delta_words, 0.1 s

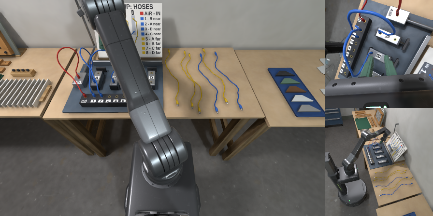R -314 465 710, -19 92 -35, -49 22 84, 26. Base. Head 0 55. Camera 1514, 0 82 57, 100 0 0

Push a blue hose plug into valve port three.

R right 33 up 21 near 5 tipaway 1 cw 8 tipright 5 B500500500
